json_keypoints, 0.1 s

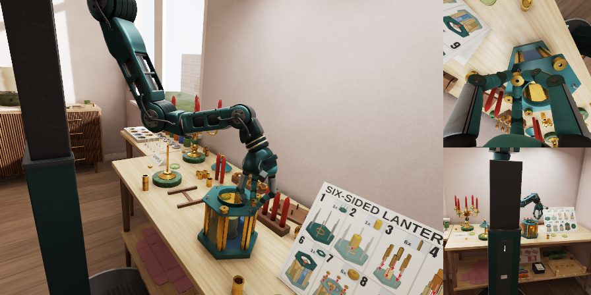R 339 -419 193, 0 0 -100, -34 94 0, 19, tips 0 -18 151, 16 9 152, -15 9 152. Base. Camera -101 -814 544, 58 75 -33, 81 -58 9
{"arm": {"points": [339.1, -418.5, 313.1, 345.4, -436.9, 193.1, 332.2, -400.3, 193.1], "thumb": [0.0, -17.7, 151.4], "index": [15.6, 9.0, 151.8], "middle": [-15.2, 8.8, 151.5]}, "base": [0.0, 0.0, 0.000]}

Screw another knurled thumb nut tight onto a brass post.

{"arm": {"points": [335.0, -419.1, 305.0, 338.8, -430.6, 185.0, 330.6, -407.8, 185.0], "thumb": [0.0, -5.9, 145.6], "index": [1.6, -1.0, 143.8], "middle": [-2.2, -1.2, 143.6]}}
